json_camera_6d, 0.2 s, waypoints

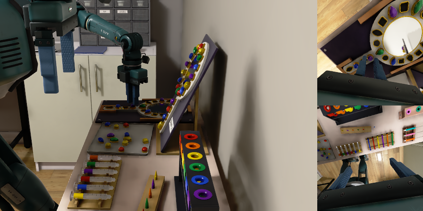R -163 -52 612, -1 94 35, 1 35 -94, 110. L -92 -18 1310, -1 94 35, 71 25 -66, 21. Base. Camera 1290, 1 -94 -35
{"right": {"position": [-0.163, -0.052, 0.612], "rotation": [1.000, 0.003, 0.010, 0.008, 0.353, -0.936], "gripper": 0.110}, "left": {"position": [-0.092, -0.018, 1.310], "rotation": [0.706, -0.244, 0.665, 0.708, 0.251, -0.660], "gripper": 0.021}, "base": [0.000, 0.000, 0.000]}

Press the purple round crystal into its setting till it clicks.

{"right": {"position": [-0.163, -0.052, 0.612], "rotation": [1.000, 0.003, 0.010, 0.008, 0.353, -0.936], "gripper": 0.110}, "left": {"position": [-0.092, -0.018, 1.310], "rotation": [0.702, -0.248, 0.667, 0.712, 0.253, -0.655], "gripper": 0.000}, "base": [0.000, 0.000, 0.000]}
